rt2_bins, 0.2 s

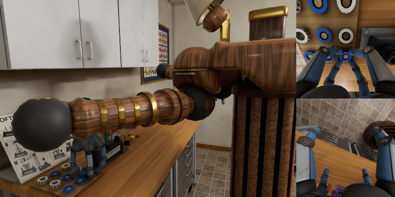R 248 -722 1133, 0 0 -100, 24 97 0, 195, tips 0 -110 179, 109 0 179, 0 109 179, -109 0 179. L 516 324 976, 0 0 -100, 78 -63 0, 35, tips 0 27 178, 28 0 179, 0 -28 179, -27 0 178. Base. Camera -104 876 1411, 50 -85 -15, -87 -50 -3

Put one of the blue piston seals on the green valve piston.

0 128 128 128 128 128 128 0 128 128 128 128 128 128 128 128 128 128 128 128 129 125 141 128 128 128 229 128 128 128 128 128 128 128 128 128 128 128 128 128 128 128
